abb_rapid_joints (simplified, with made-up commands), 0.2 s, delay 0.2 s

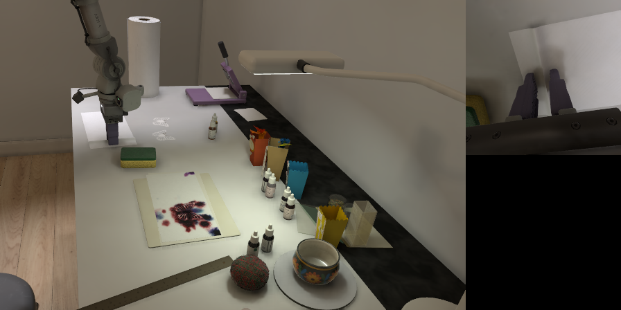R joints -21 64 0 100 -1 16 18, 472 172 13, 0 0 -100, -7 100 0, 21. Torso joints 185. Camera 388 -983 591, 34 82 -47, 94 -33 10
MoveAbsJ [-21.1,63.6,0.4,100.1,-1.5,16.1,18.3], v10, fine, tool0;
g_MoveTo 20.5;
Set_torso [184.7];

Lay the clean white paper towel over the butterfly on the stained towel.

MoveAbsJ [-21.1,63.3,0.4,100.3,-1.4,16.2,18.3], v10, fine, tool0;
g_MoveTo 0.0;
